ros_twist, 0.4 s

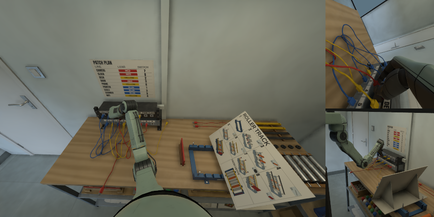R 704 322 171, 53 4 -85, -1 100 4, 2, tips 21 42 149, 21 71 151, 8 54 75, -14 52 67. Base. Head 0 41. Camera 115 0 782, 75 0 -66, 0 -100 0

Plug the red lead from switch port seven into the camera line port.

twist: {linear: {x: 0.026, y: -0.002, z: -0.001}, angular: {x: 0.02, y: 0.00, z: 0.02}}
gripper: {position: 0.001}
thumb: {thumb_x: 0.000, thumb_y: 0.001, thumb_z: -0.002}
index: {index_x: 0.000, index_y: -0.001, index_z: -0.002}
middle: {middle_x: 0.000, middle_y: 0.000, middle_z: 0.000}
ring: {ring_x: 0.000, ring_y: 0.000, ring_z: 0.000}
cmd_vel: {linear: {x: 0.000, y: 0.000}, angular: {z: 0.000}}
head: {pan: 0.00, tilt: 0.00}
